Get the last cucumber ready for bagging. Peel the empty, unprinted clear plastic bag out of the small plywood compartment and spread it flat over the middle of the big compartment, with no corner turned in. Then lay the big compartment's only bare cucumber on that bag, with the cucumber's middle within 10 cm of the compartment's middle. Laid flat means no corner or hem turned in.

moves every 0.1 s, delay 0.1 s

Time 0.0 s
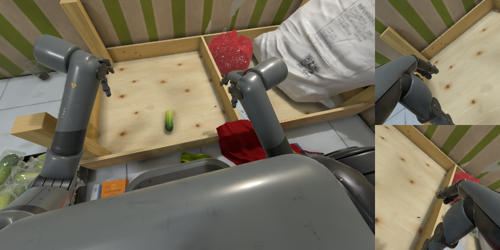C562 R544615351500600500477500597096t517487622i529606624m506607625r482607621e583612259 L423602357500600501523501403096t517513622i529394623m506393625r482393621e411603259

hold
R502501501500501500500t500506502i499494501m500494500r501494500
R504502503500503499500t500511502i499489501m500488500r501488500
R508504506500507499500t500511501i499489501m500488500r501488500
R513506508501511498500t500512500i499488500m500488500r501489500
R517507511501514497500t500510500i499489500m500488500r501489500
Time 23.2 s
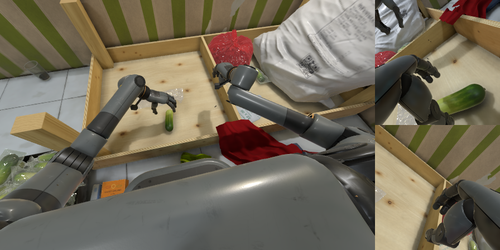C562 R537630382495597524478475594041t517518623i526575625m506575624r485575621e608585283 L471657358510599496402509482080t516501623i528406625m506405625r483404621e420599274

L503506500500506500500
L502502500500503500500
hold
L500500500
hold
L500501499
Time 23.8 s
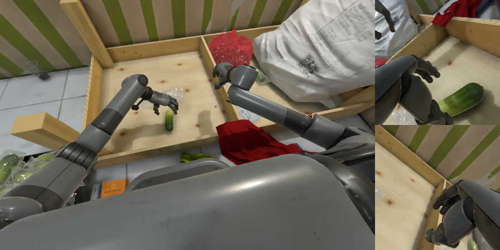C562 R537630382495597524478475594041t517518623i526575625m506575624r485575621e608585283 L472659358510599496401510491080t516501623i528406625m506405625r483404621e422598277

L501504498
L502509496500499500500
L503516494
L504522493500499500500
L503525495
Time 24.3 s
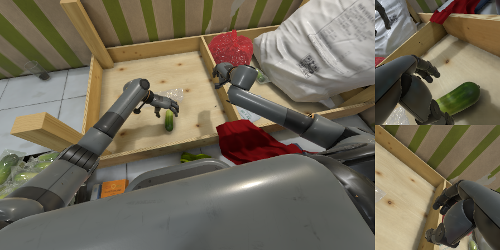C562 R537630382495597524478475594041t517518623i526575625m506575624r485575621e608585283 L473664356510599496401510490080t516501623i528406625m506405625r483404621e423599276

L502524497
L501522499
L500521500t500497500i500501500m500503500r500503500
L500516500t501496501m500501500
L500510500t501490501i500504500m500502500r500503500
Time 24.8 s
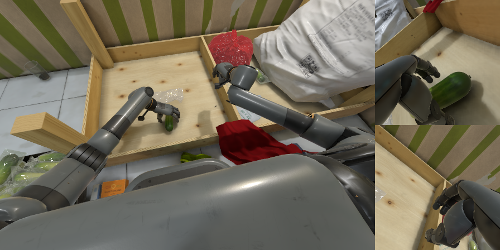C562 R537630382495597524478475594041t517518623i526575625m506575624r485575621e608585283 L474677355510599495401510489078t516500623i528406625m506407625r483406621e428600277

Lt500499500i500499500
Lt500494500i500502500m500502500
Lt500490500i500504500m500504500r500505500
Lt500484500i499509501m500506500
L500501500t501484499i499509500m500506499r501506500
Lt501486498i499509499m500507499r501506500
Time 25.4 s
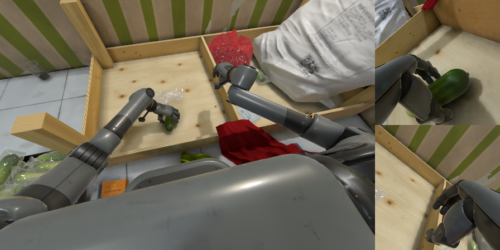C562 R537630382495597524478475594041t517518623i526575625m506575624r485575621e608585283 L474679355510599496401510489060t517488624i527411625m506411625r484411621e430600278

Lt501488498i499509499m500508500r501508500
Lt500489498i499509499m500510500r501510500
Lt500490498i499509499m500509500r501509500
L500499500t500490498i499510499m500508499r500503500
Lt501488497i499509499r500502500
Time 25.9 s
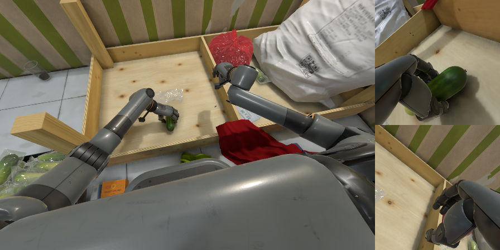C562 R537630382495597524478475594041t517518623i526575625m506575624r485575621e608585283 L474679355510599496401510489037t518476623i526422625m506422624r485421621e430600278

Lt501486497m500506499
Li499508499
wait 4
L500499501
hold
hold
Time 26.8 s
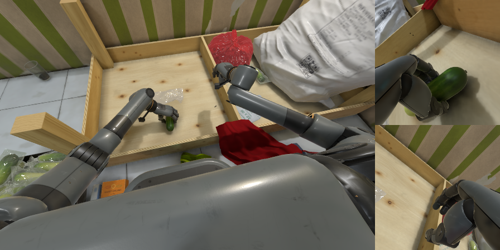C562 R537630382495597524478475594041t517518623i526575625m506575624r485575621e608585283 L474679355510599496401510489035t517476623i526424624m506424624r485422621e430600278

L500499500
hold
L500498500500499500500
L500495500500497500500
L500489500500496500500
L499481500500492500500
L499474500500488500500
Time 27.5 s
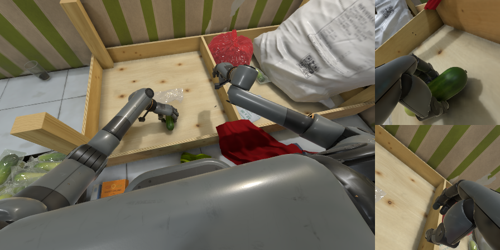C562 R537630382495597524478475594041t517518623i526575625m506575624r485575621e608585283 L474677355510599496402510486035t517476623i526425624m506424624r485422621e428601276

L497473503500485500500
L496476508500483499500
L494484513500482499500t502485496r500502499
L491491517500482500500
L489497519500482500500
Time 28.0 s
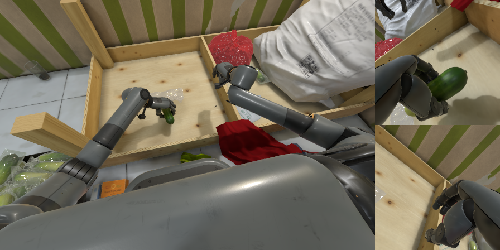C562 R537630382495597524478475594041t517518623i526575625m506575624r485575621e608585283 L472664359512599499410510458035t517476623i526425624m506424624r485422621e422605267

L488499520500482500500
L488500521500482500500
L488499521501483500500
L488499521501483501500
L489500521500482501500
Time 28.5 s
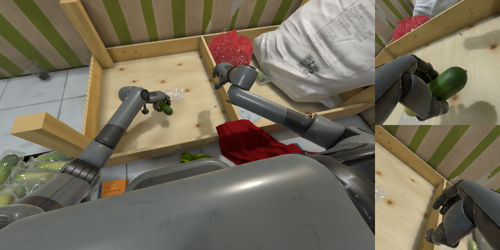C562 R537630382495597524478475594041t517518623i526575625m506575624r485575621e608585283 L466664370512599503429510430035t518475623i526424625m506424624r485423621e424605268

L488500522500482500500
L488500522501482500500
L488500522501482501500e508498508
L489499521500482501500e504495510
L488499521500482501500r499500500e504493512
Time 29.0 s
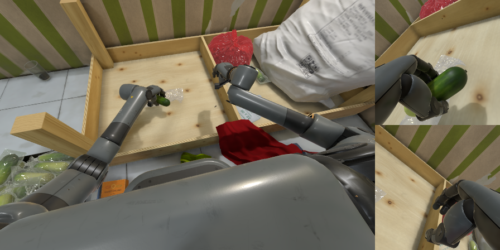C562 R537630382495597524478475594041t517518623i526575625m506575624r485575621e608585283 L459664381510599506456510411035t518475623i526424625m506424624r485423621e429605271

L488500522501482501500e506492513
L488501521501482501500e507492514
L489501519500483501500e508491514
L491504516501485501500e512493513
L493508512501487501500
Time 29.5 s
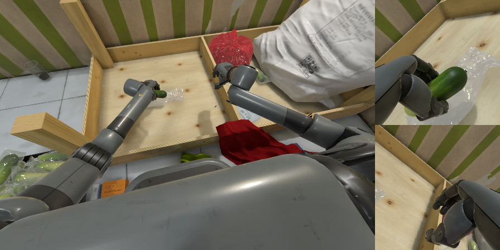C562 R537630382495597524478475594041t517518623i526575625m506575624r485575621e608585283 L452665393507599508488509401035t518475623i526424625m506424624r485422621e432600279

L496514507500490500500
L499517504500493500500
L499518501501495501500
L500514500501496501500
L500511500500497500500
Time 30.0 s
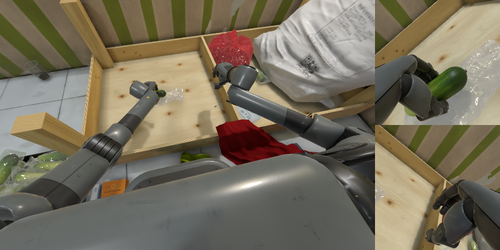C562 R537630382495597524478475594041t517518623i526575625m506575624r485575621e608585283 L451672396506599510505510401035t518475623i526424625m506424624r485422621e441597284

L500507500500498500500t501489498i500506500m500504500
Lt500496499i500502500m500501500
L500500500t500501500i500499500m500499500r500499500
Lt500501500r500498500
Lt500501500i500498500m500498500r500497500
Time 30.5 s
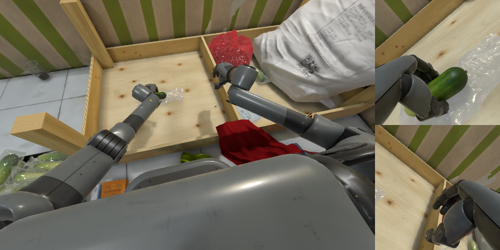C562 R537630382495597524478475594041t517518623i526575625m506575624r485575621e608585283 L451676396505599510509509401037t518477623i526423625m506423625r485422621e444596286

Lt500501500i500498500m500498500r500497500
Lt500507500i501494500m500494500r500495500
Lt500513500i501491500m500491500r499493500
Lt499514500m500491500r500495500
Lt499508500i500497500m500496500r500499500
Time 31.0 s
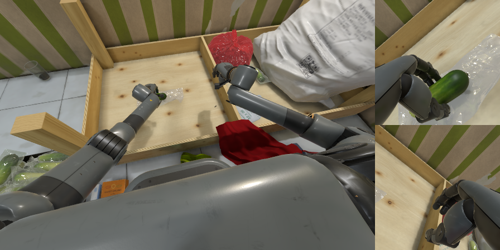C562 R537630382495597524478475594041t517518623i526575625m506575624r485575621e608585283 L451676396505599510508510401051t518484623i527417625m506417625r484416621e444596286

Lt499502500i500502500m500502500r500502500
hold
Lt500498500
Lt500499500i500501500
hold
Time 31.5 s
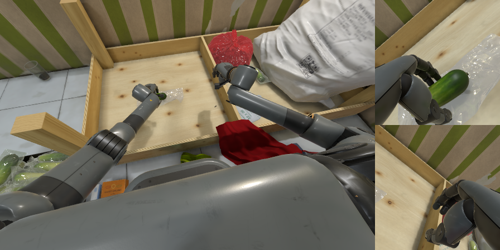C562 R537630382495597524478475594041t517518623i526575625m506575624r485575621e608585283 L451676396505599510509510401059t517491623i527416625m506415625r484416621e444596286

L500499500t500502500i500499500m500499500r500498500
L500495500
L500490500
L499481498i500499500m500499500
L499472495
L496465489501499500500e470514478
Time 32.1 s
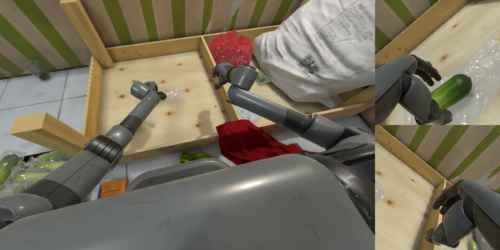C562 R537630382495597524478475594041t517518623i526575625m506575624r485575621e608585283 L450670396505599510509510401062t517493623i527415625m506414625r484414621e440598283

L495462481e462512475
L494462472501500500500e465512470
L493463468501501500500
L492467469501501500500
L493471474
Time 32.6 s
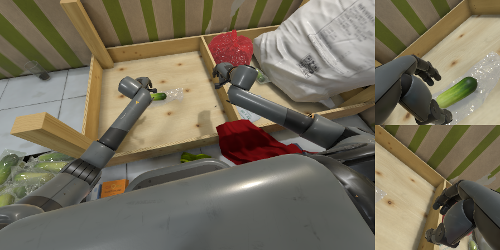C562 R537630382495597524478475594041t517518623i526575625m506575624r485575621e608585283 L447649383504599513509513401062t517493623i527414625m506414625r484414621e424605267

L494480481500500500500
L496488488
L498494494
hold
hold
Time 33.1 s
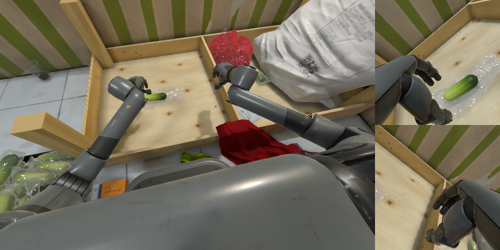C562 R537630382495597524478475594041t517518623i526575625m506575624r485575621e608585283 L445641375504599514509514401062t517493623i527414625m506414625r484414621e419607259

hold
hold
hold
L501501500
hold
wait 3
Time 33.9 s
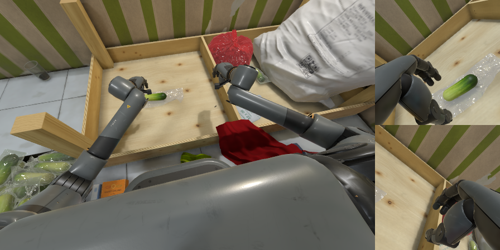C562 R537630382495597524478475594041t517518623i526575625m506575624r485575621e608585283 L445641375504599514509514401062t517493623i527414625m506414625r484414621e419607259

hold
hold
hold
hold
hold
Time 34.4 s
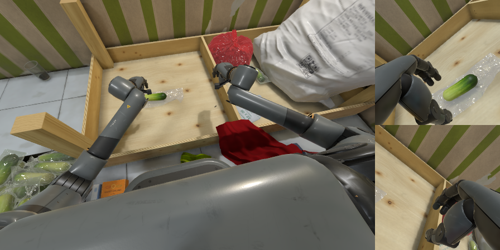C562 R537630382495597524478475594041t517518623i526575625m506575624r485575621e608585283 L445641375504599514509514401062t517493623i527414625m506414625r484414621e419607259

done
